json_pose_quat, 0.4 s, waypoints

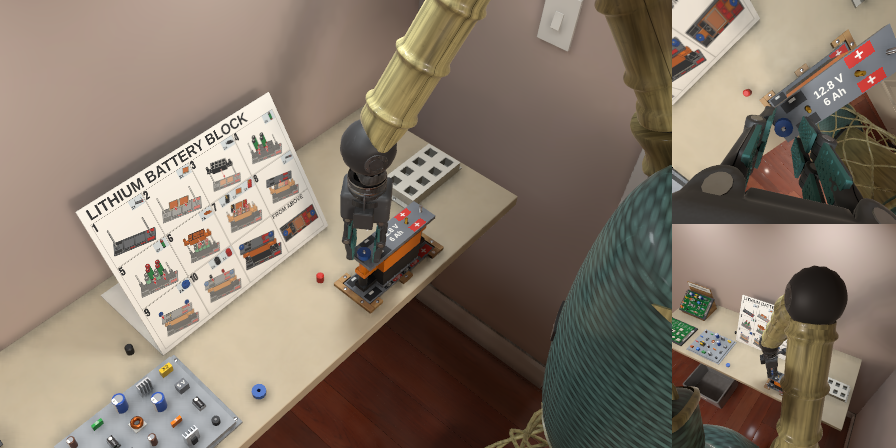R 544 -88 985, 0 0 -100, -96 -29 0, 33. Camera 238 683 1964, 28 -60 -75, -91 -42 0
{"arm": {"position": [0.544, -0.088, 0.985], "rotation": [0.001, 0.802, -0.598, 0.000], "gripper": 0.033}}

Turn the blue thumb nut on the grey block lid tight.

{"arm": {"position": [0.543, -0.087, 0.984], "rotation": [0.004, 0.982, -0.187, 0.000]}}
